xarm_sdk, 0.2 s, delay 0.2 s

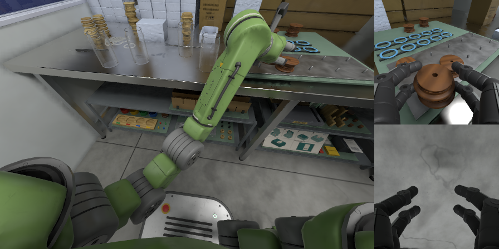R 111 -498 239, 0 0 -100, 100 8 0, 57, tips 18 -37 147, 18 37 147, -18 37 147, -18 -37 147. L 603 -227 851, 72 -61 -35, -65 -76 0, 46, tips 18 31 147, 18 -31 147, -18 -33 147, -18 33 147. Base. Camera 106 8 1036, 61 8 -79, 13 -99 0
right.set_servo_cartesian([110.6, -497.8, 238.5, -179.8, -0.2, 94.3])
right.set_gripper_position(386)
right.move_thumb(18.4, -36.6, 146.7)
right.move_index(18.4, 36.7, 146.9)
right.move_middle(-18.4, 36.7, 146.9)
right.move_ring(-18.4, -36.6, 146.9)
left.set_servo_cartesian([603.4, -226.7, 851.3, 179.8, -69.7, -40.0])
left.set_gripper_position(308)
left.move_thumb(18.4, 30.8, 146.6)
left.move_index(18.4, -30.9, 146.5)
left.move_middle(-18.4, -33.1, 146.7)
left.move_ring(-18.4, 33.3, 146.6)
base.move(0.0, 0.0, 0.0)

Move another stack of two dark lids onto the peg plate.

right.set_servo_cartesian([110.6, -497.9, 238.4, -179.7, -0.1, 94.3])
right.set_gripper_position(387)
right.move_thumb(18.4, -35.8, 146.4)
right.move_index(18.4, 36.8, 146.9)
right.move_middle(-18.4, 36.8, 146.9)
right.move_ring(-18.4, -36.8, 146.9)
left.set_servo_cartesian([679.8, -247.4, 849.0, 181.0, -70.0, -35.8])
left.set_gripper_position(309)
left.move_thumb(18.4, 30.9, 146.7)
left.move_index(18.4, -31.1, 146.6)
left.move_middle(-18.4, 5.8, 131.7)
left.move_ring(-18.4, -5.7, 131.7)
